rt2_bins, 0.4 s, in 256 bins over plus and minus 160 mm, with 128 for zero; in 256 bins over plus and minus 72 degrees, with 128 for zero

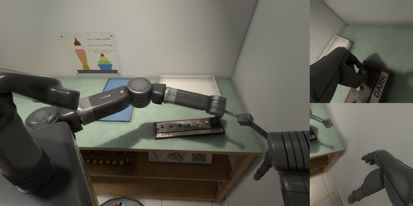R 544 -234 236, 0 0 -100, 100 0 0, 96, tips 15 -12 123, 21 106 124, 4 106 125, -13 107 122, -28 104 102. L 700 59 50, 2 7 -100, -91 -42 -5, 2, tips 16 -34 124, 16 -57 125, 6 -44 66, -10 -42 58, -22 -41 53. Base. Camera 165 -251 693, 37 63 -69, 85 -53 -3

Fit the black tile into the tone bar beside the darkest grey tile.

0 128 128 128 128 128 128 0 128 128 128 128 128 128 128 128 128 128 128 128 128 128 128 128 127 125 127 129 128 255 127 128 128 128 128 128 128 128 128 128 128 128 128 128 128 128 128 128
